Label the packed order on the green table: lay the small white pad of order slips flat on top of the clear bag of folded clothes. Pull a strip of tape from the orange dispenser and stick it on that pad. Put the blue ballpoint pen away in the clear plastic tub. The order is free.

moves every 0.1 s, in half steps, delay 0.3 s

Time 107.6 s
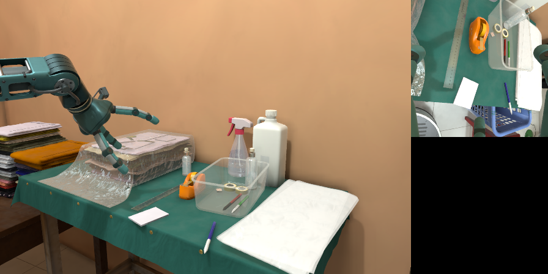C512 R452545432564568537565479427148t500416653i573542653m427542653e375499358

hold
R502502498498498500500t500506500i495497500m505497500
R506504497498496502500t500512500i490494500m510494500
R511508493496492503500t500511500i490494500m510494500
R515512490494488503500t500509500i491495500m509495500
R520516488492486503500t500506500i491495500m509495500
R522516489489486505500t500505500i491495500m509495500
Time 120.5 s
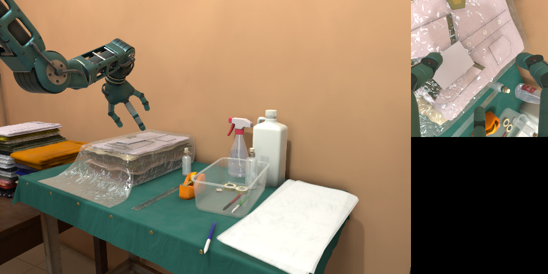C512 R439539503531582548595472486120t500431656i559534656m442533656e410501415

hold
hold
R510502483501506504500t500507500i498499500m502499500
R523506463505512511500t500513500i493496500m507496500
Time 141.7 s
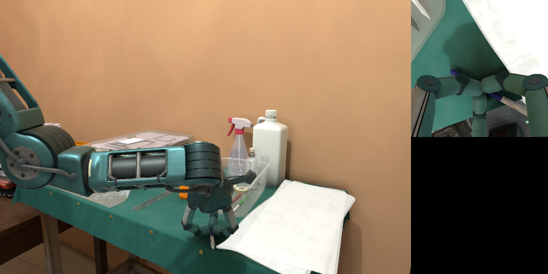C512 R504586398506594533484534407002t500496636i509505637m488507637e432535365

R501444504
R501426506500502500500
R502412512500504500500
R504406519500506500500
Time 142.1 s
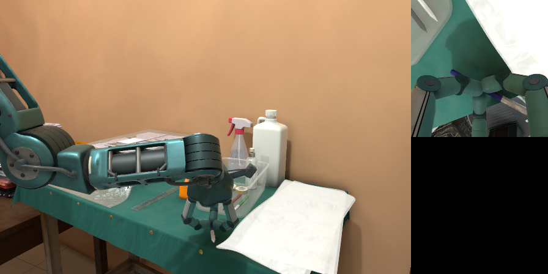C512 R504581399506594533484534407002t500496636i509505637m488507637e432535365

R509410536500508500500
R515422554502510500500
R518446575502510502500
R523466586500510500500
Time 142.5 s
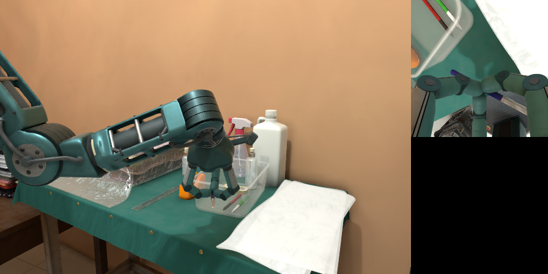C512 R504563402507594533482534408002t500496636i509505638m488507637e433534366

R526484594500510500500
R528496596500510500500
R528504598502512500500
R526512594502510498500
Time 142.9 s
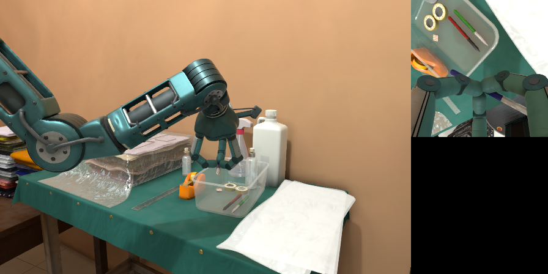C512 R509553417509594533475534409002t500496636i509505638m488507637e438530373

R523532586500508498500
R521554573500506498500
R514578550
R509588527
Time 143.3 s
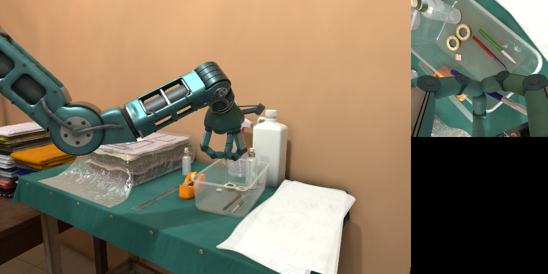C512 R514555437511594532468534411002t500496636i509505638m488507637e442526383

R503588510
R502580502
R500566498
R500554498
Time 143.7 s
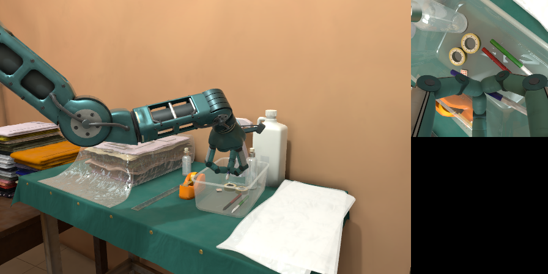C512 R517570446512594532467534412002t500496636i509505638m488507637e443523388

R500538498
R500526500
R500512500
R500504500
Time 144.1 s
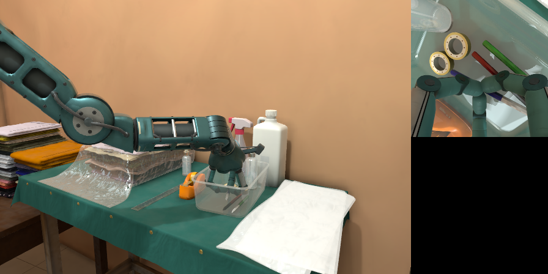C512 R517583446512594532467534412002t500496636i509505638m488507637e443522389

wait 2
R498504498
R498506498t500500498i495497495m504497496
R499506496t500491501i502501498m500500499
R499504496t500486501i506504499m497502500
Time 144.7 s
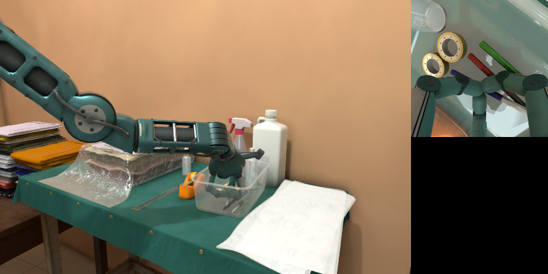C512 R517586446512594532467534412002t500496636i509505638m488507637e444521389

R497502494i507504500m496502501
R497498494
R497498494i504503501
R499494496t500499500
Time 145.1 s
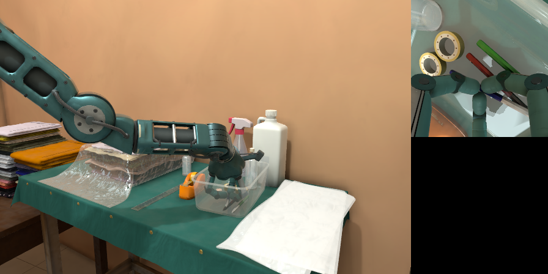C512 R517586445512594532467534412009t500488636i511506636m487507636e444522389

R498480498
R500464498i500500501
R500444500i499499500
R500430500
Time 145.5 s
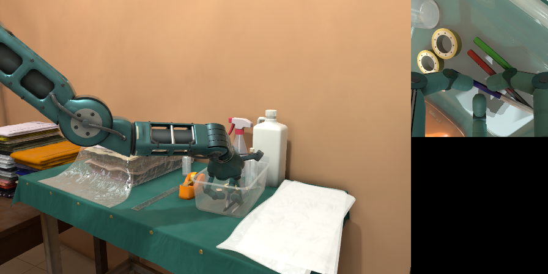C512 R516586444512594532467534412020t500482636i517510636m484509637e443523388

R500420500
R500426500
R500452500
hold
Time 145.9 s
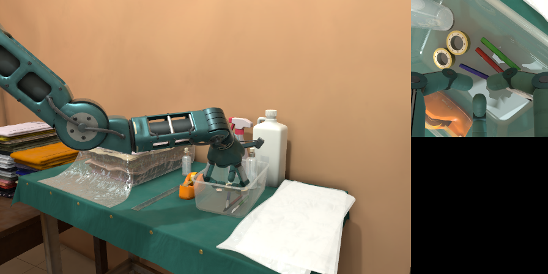C512 R516576444512594532467535412021t500482637i516509637m484509637e441525387

R500498502
hold
hold
hold
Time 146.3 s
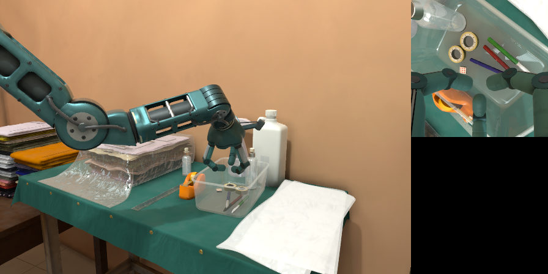C512 R516565444512594532467534412020t500482637i516509637m484509637e442525387

R499474510500498498500
R497454520501492496500
R495458522500472486500
R494482517497452475500
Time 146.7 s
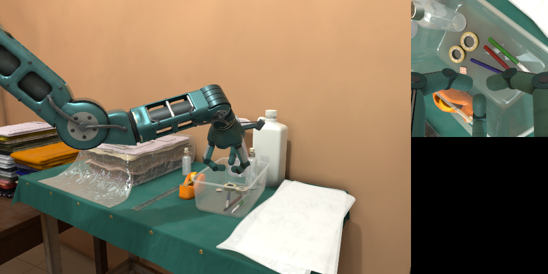C512 R516565444512594532467534412020t500482637i516509637m484509637e442524387

R494494515496442469500
R498496516496442467500
R496498518496442467500
R496500518496440467500
